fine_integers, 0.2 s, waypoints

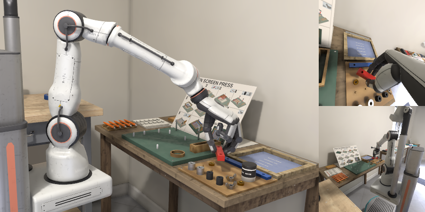R 457 -373 77, 0 0 -100, 69 -72 0, 19, tips 21 46 176, 34 86 178, 9 87 178, -14 60 80, -31 59 72. Base. Camera -464 -1100 455, 64 74 -20, 76 -65 3
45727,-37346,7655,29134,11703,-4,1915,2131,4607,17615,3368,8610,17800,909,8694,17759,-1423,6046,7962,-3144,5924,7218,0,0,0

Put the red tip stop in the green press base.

46146,-35447,8240,28123,14038,127,461,2249,5963,17251,3243,7852,17579,854,8146,17543,-1441,6082,7952,-3040,5922,7264,-2,-1,0
